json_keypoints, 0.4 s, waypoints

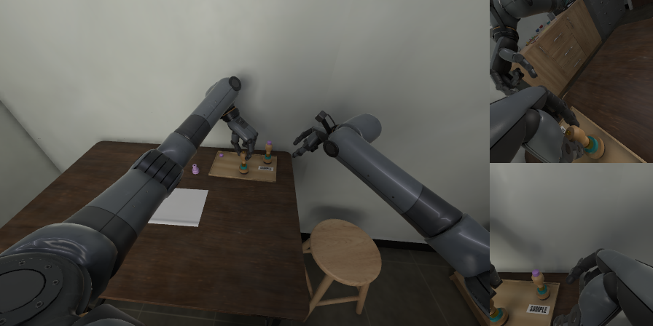R 698 52 143, -8 62 -78, 100 3 -8, 31, tips 17 13 124, 26 79 125, 6 44 75, -13 40 67. L 663 233 93, 0 -1 -100, 16 99 -1, 9, tips 16 -28 123, 25 -63 125, 6 -45 63, -14 -43 56. Base. Head 21 41. Camera 128 29 553, 70 26 -66, 35 -94 0
{"right": {"points": [708.1, -22.4, 236.9, 672.2, 50.7, 145.1, 723.5, 52.4, 140.8], "thumb": [17.0, 13.4, 123.6], "index": [26.5, 79.1, 125.0], "middle": [5.6, 43.7, 75.0], "ring": [-13.1, 39.9, 66.8]}, "left": {"points": [662.9, 233.6, 213.1, 665.0, 247.2, 93.0, 660.4, 218.6, 93.2], "thumb": [16.4, -28.3, 123.3], "index": [24.9, -62.8, 124.6], "middle": [5.6, -44.9, 63.2], "ring": [-13.6, -43.2, 56.4]}, "base": [0.0, 0.0, 0.000], "head": [0.360, 0.722]}

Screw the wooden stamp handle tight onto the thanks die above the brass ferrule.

{"right": {"points": [709.2, -21.8, 236.2, 673.0, 51.3, 144.4, 724.6, 53.0, 140.0], "thumb": [17.1, 13.2, 123.6], "index": [26.4, 79.3, 125.0], "middle": [5.6, 43.5, 75.2], "ring": [-13.1, 39.9, 66.1]}, "left": {"points": [663.2, 234.8, 215.4, 659.8, 244.5, 95.4, 665.0, 225.2, 95.4], "thumb": [23.1, -59.1, 111.4], "index": [22.4, -33.4, 110.3], "middle": [5.6, -44.4, 63.6], "ring": [-13.5, -42.8, 56.4]}, "head": [0.362, 0.720]}
